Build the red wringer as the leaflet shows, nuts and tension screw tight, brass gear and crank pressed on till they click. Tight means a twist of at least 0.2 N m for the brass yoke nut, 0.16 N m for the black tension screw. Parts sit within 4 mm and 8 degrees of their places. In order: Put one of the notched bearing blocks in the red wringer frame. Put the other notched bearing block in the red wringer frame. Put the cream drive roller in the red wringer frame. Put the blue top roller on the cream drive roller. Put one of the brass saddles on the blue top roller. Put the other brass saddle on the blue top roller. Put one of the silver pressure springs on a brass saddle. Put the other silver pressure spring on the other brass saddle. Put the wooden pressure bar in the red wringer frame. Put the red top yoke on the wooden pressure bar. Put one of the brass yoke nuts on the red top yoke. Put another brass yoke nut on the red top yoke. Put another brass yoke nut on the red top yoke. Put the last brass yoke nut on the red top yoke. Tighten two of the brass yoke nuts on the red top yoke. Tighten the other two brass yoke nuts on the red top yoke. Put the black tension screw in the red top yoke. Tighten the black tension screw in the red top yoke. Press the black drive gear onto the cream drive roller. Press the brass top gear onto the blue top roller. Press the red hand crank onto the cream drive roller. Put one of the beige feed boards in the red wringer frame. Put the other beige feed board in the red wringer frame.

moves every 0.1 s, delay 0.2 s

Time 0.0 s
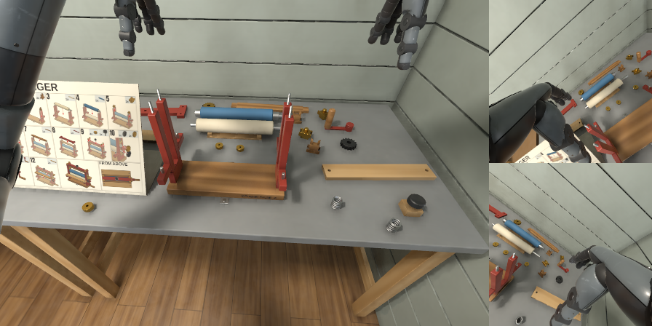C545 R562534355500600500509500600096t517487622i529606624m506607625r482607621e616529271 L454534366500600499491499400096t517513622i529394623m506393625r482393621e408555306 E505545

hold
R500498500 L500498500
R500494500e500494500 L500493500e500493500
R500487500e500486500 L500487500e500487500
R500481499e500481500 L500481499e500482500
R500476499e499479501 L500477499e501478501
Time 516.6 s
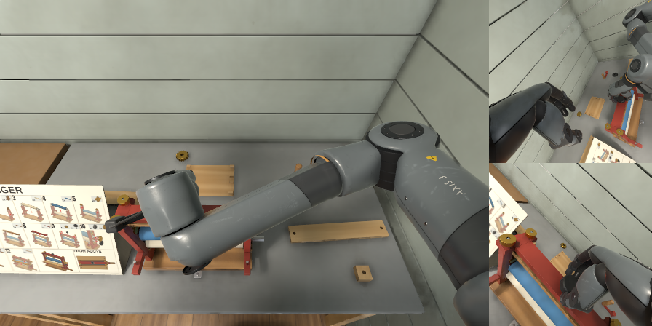C551 R465617315500600500476500597034t515521623i526571624m506572624r486542556e561568311 L413540312500600500443500418037t517480624i526426625m506426625r487460567e386521210 E500550

Rt501492500i501507500m500508500r500499504
Rt502493500i500505500m500506500r500498506
Rt502496500m500503500r500497507
Rr500499506
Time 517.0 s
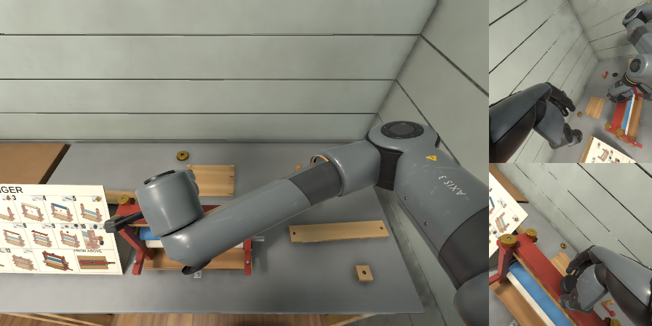C551 R465617315500600500476500597047t516515623i526578624m506579624r487541559e561568311 L413540312500600500443500418037t517480624i526426625m506426625r487460567e386521210 E500550

Rr500500504
Rr500501503
R500500500500493500500r500500502
R500500500500483500500
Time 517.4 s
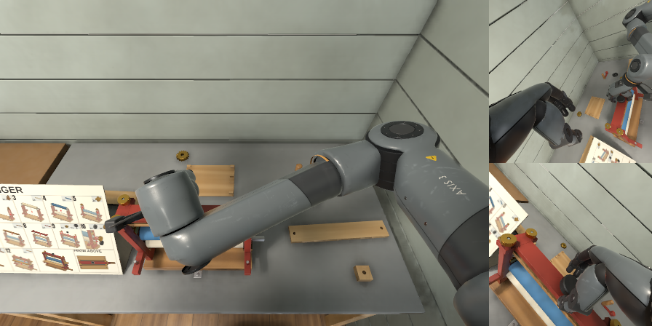C551 R465617315500600500476500597048t517514623i526578624m506579624r487540566e561568311 L413540312500600500443500418037t517480624i526426625m506426625r487460567e386521210 E500550

R501500500500471500500
R502500500500460500500e533481499
R502500500500454500500
R502500500500453501500
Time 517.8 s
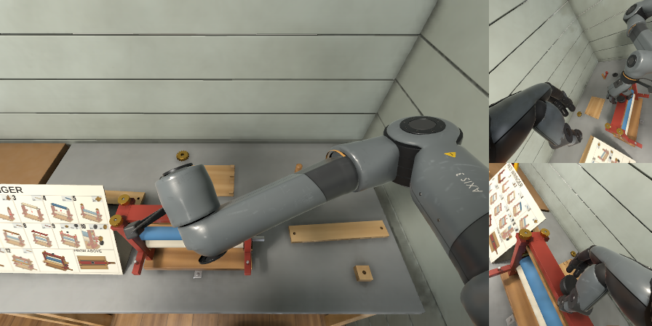C551 R465617315501600500438501579048t517514623i526578624m506579624r487540567e570563311 L413540312500600500443500418037t517480624i526426625m506426625r487460567e386521210 E500550

R501500500499454501500
R501499501499454500500
R500499502499458500500
R500499502499463501500
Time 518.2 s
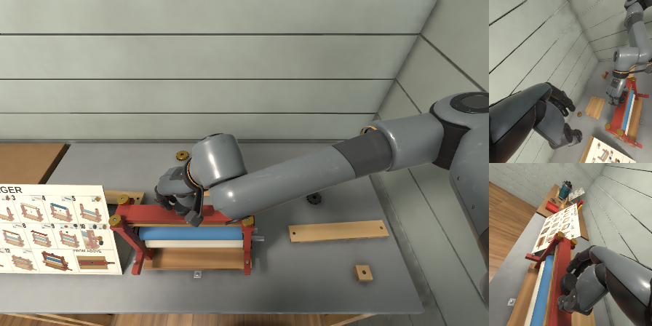C551 R466618315501600500404501528048t517514623i526578624m506579624r487540567e577555310 L413540312500600500443500418037t517480624i526426625m506426625r487460567e385521210 E500550

R500499501500464500500
R500499501500461500500e485519504
R500499500499458500500 Le500499500
R500500499498455500500e471527504
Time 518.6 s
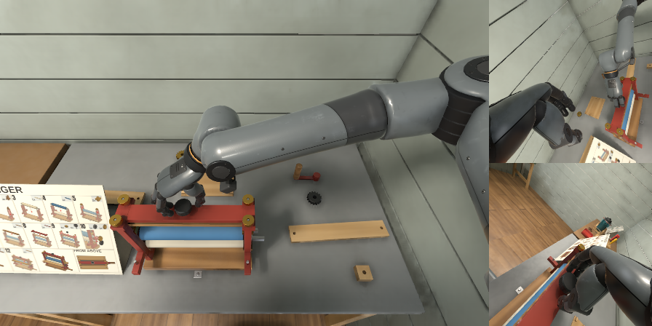C551 R466617316501600502405501470048t517514623i526579624m506579624r487540567e574544312 L413540312500600500443500418037t517480624i526426625m506426625r487460567e386521210 E500550

R499499500499454499500
R499500499499460499500
R499499499499470499500
R500500499499483499500
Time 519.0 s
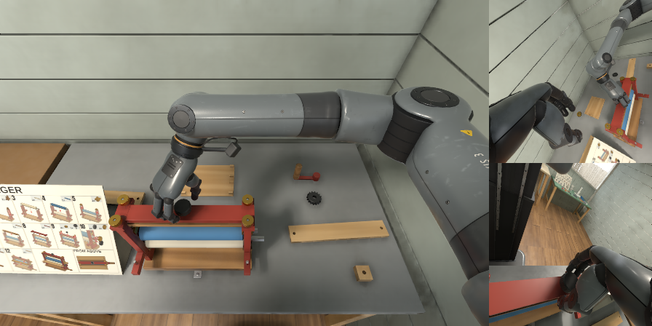C551 R466617316500600501444500417048t517514623i526579624m506579624r487540567e562555313 L413540312500600500443500418037t517480624i526426625m506426625r487460567e385521210 E500550

R501500499
hold
hold
hold
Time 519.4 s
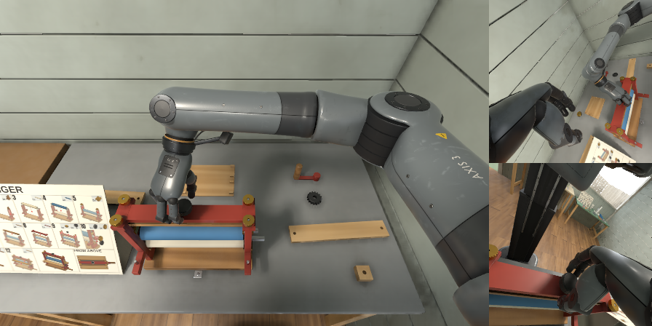C551 R466617316500600500463500407048t517514623i526579624m506579624r487540567e554557313 L413540312500600500443500418037t517480624i526426625m506426625r487460567e386521210 E500550

Rt500505500i500496500m500496500
Rt500510500i499490500m500490500
Rt500503500i500499500m500499500
Rt500510499i500496500m500496499r500500498
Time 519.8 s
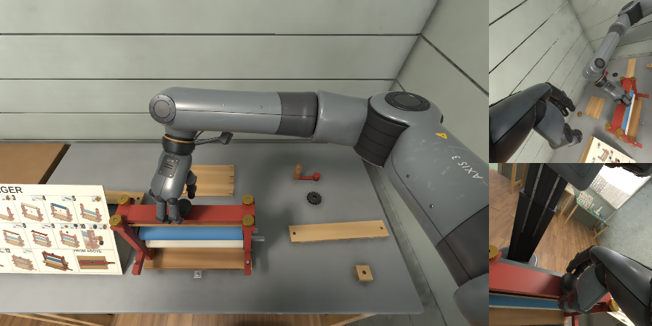C551 R466617316500600500462500407041t517518623i526575625m506575624r487540567e554557313 L413540312500600500443500418037t517480624i526426625m506426625r487460567e386521210 E500550

Rt501517496i499493498m500494497r500500497
Rt502525493i499486497m500487496
Rr500500497
Rt502522494i499487497m500488497r500500497
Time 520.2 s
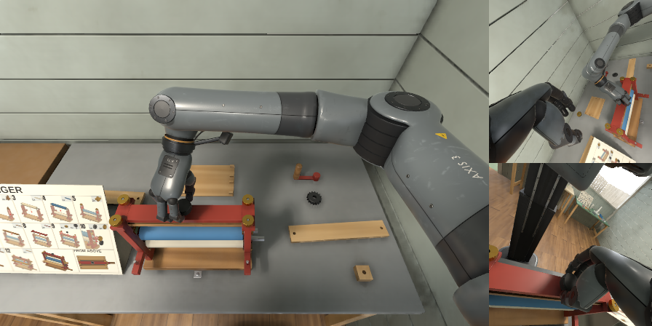C551 R466617316500600500462500407031t517525623i526572624m506573623r487540565e554557313 L413540312500600500443500418037t517480624i526426625m506426625r487460567e386521210 E500550

hold
Rr500500497
R500500500500504500500t503523493r500500497
R500500500500513500500e513496500
R500500500500525500500r500501498
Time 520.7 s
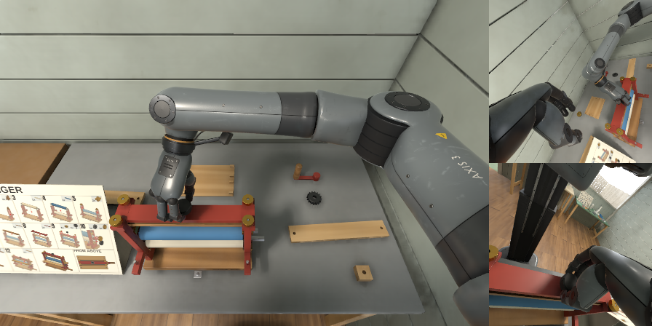C551 R466617316500600500462500408030t517525623i526571624m506571624r487540561e555557313 L413540312500600500443500418037t517480624i526426625m506426625r487460567e386521210 E500550

R500500500501537500500
R500500500501544501500e537484497
R499500500500544501500r500501499
R499500501500541501500
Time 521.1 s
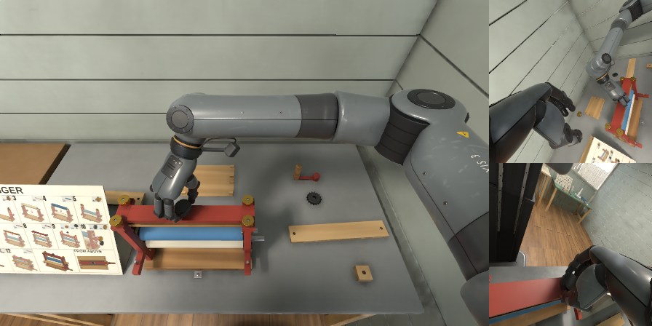C551 R466618315501600500432501427030t517525623i526571624m506571624r487541558e564555313 L413541312500600500443500418037t517480624i526426625m506426625r487460567e386522210 E500550

R499500501500538500500
R499499500500536500500t502523493r500501499e515500496 Le500500500
R499500500500537501500
R498500500500540501500
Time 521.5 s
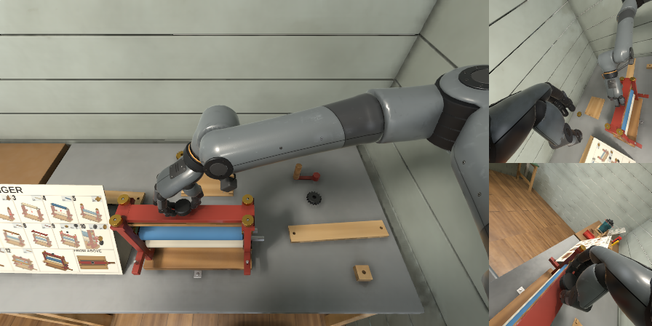C550 R466618315501600500401502488030t517525623i526571624m506571624r487542557e576547311 L413540312500600500443500418037t517480624i526426625m506426625r487460567e386522211 E500550

R498499500500543501500
R498499500500547501500
R497500501501549500500
R497499501501549500500e467522503
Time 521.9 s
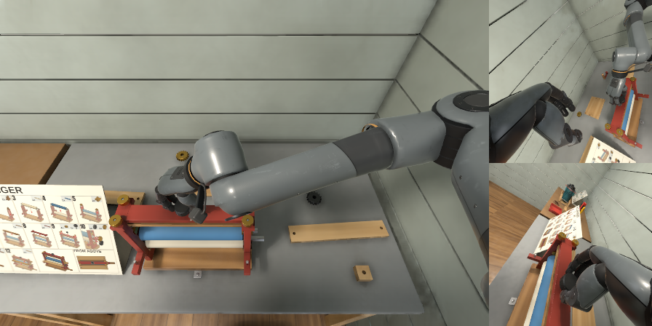C551 R466618315500600499412501548030t517525623i526571624m506571624r486543557e576560310 L413540312500600500443500418037t517480624i526426625m506426625r487460567e385521210 E500550

R497499501501547500500
R498499501501538500500
R498499501500528499500e473510500
R499499501500515499500
